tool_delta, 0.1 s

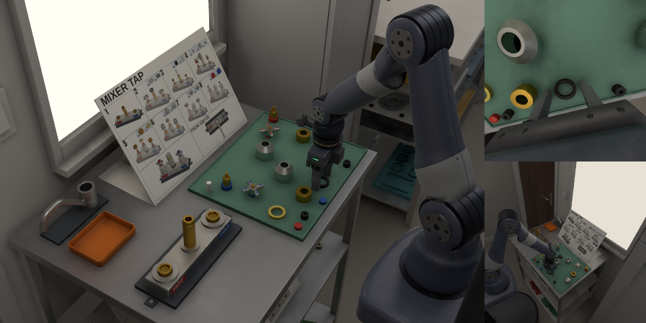R 212 1045 1145, 0 100 0, 52 0 85, 56. Base. Camera 1917, 1 65 76, 100 -1 0

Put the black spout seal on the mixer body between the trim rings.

R500501500500500500486 B500500500
